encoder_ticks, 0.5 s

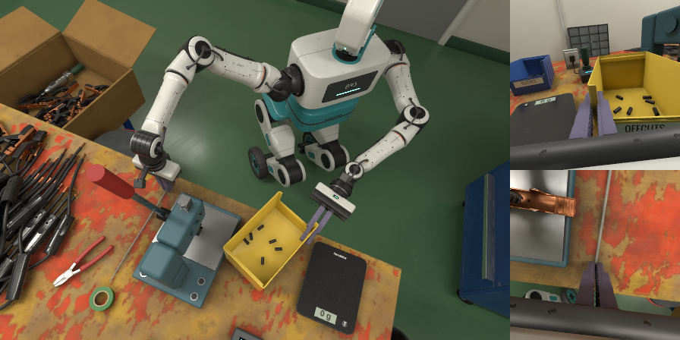R joints 19 126 -49 75 -50 78 5, 222 -704 765, 0 0 -100, -71 -71 0, 4. L joints 89 -16 -98 61 7 -17 -90, 560 -370 828, 50 -85 -14, -86 -51 3, 8. Torso joints 83. Camera 687 -640 1659, -41 23 -88, 38 92 6
2267,3483,1492,2905,1479,2938,2103,4,3062,1865,934,2738,2132,1858,1020,8,83

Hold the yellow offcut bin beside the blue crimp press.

2250,3506,1540,2862,1494,3002,2088,0,3073,1957,921,2762,2128,2039,1018,0,83
